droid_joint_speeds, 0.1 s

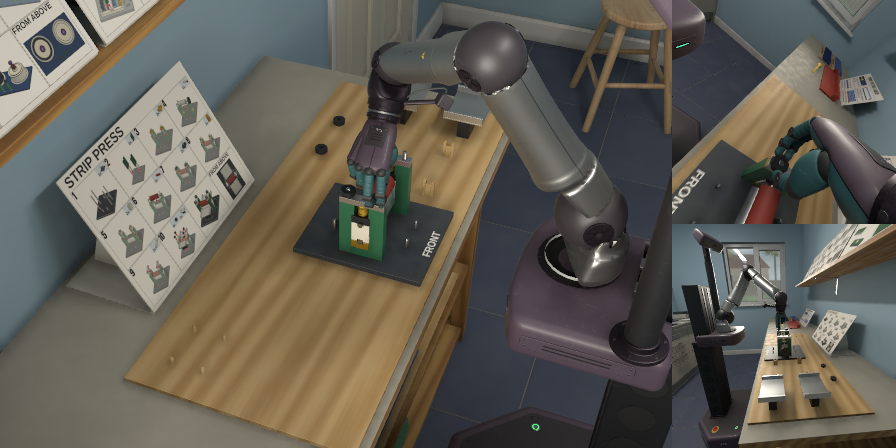R joints -24 33 -56 105 -124 -88 36, 429 -22 174, -1 0 -100, -3 100 0, 19, tips 14 29 124, 24 62 125, 6 64 125, -10 41 58, -21 41 52. Torso joints 654. Base. Camera 15 1202 1237, 28 -70 -66, -93 -38 0

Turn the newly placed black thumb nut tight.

[-0.39, -0.33, -0.37, 0.53, 0.46, 0.76, 0.85, 0.98, 0.006, 0.029, -0.016, 0.002, -0.024, -0.003, 0.003, -0.019, -0.010, 0.000, 0.000, 0.000, 0.000, 0.000, 0.000, 0.000, 0.000, 0.000, 0.00]
